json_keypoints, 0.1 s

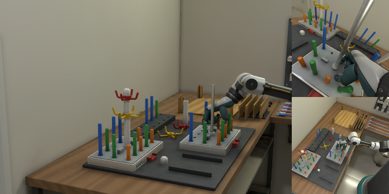R 613 -271 55, 10 31 -95, 96 -27 2, 25, tips 15 20 124, 15 76 125, 7 44 71, -10 40 66, -22 40 57. Base. Camera 850 1311 541, 1 -98 -22, -100 -1 0
{"arm": {"points": [600.5, -308.3, 168.0, 591.2, -265.1, 54.1, 634.6, -277.1, 55.0], "thumb": [14.6, 20.0, 124.4], "index": [14.7, 75.9, 125.5], "middle": [6.7, 44.3, 70.6], "ring": [-10.0, 40.0, 65.6], "little": [-21.8, 39.8, 56.8]}, "base": [0.0, 0.0, 0.000]}

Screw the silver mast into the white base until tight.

{"arm": {"points": [599.2, -308.9, 168.5, 589.5, -265.8, 54.6, 633.6, -277.8, 55.5], "thumb": [14.3, 17.9, 124.5], "index": [14.7, 72.8, 125.5], "middle": [5.7, 44.0, 73.8], "ring": [-10.0, 40.0, 65.8], "little": [-21.4, 39.6, 57.9]}, "base": [-0.1, -0.1, 0.000]}
